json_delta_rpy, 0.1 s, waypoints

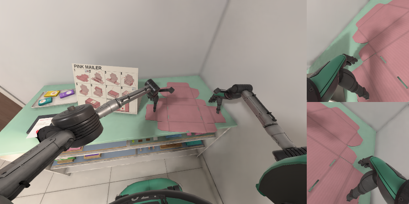R 516 -494 44, -17 4 -98, 97 -17 -17, 96, tips 15 -12 123, 21 106 124, 4 106 125, -13 107 122, -28 104 102. L 584 -92 40, -18 3 -98, -97 17 18, 96, tips 15 12 123, 21 -106 124, 4 -106 125, -13 -107 122, -28 -104 102. Base. Head -8 42. Camera 121 -11 572, 67 -10 -73, -14 -99 1

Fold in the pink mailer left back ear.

{"right": {"position": {"x": -2.2, "y": 0.2, "z": -24.9}, "rotation": {"roll": -0.1, "pitch": -0.8, "yaw": 0.2}, "thumb": {"thumb_x": -0.1, "thumb_y": 0.1, "thumb_z": 0.0}, "ring": {"ring_x": 0.0, "ring_y": -0.1, "ring_z": 0.0}}, "left": {"position": {"x": -0.5, "y": -0.5, "z": -23.0}, "rotation": {"roll": -0.1, "pitch": -0.1, "yaw": 0.2}}, "base": {"forward": 0.1, "left": -0.1, "turn_left": 0.0}, "head": {"pan": 0.6, "tilt": 0.0}}
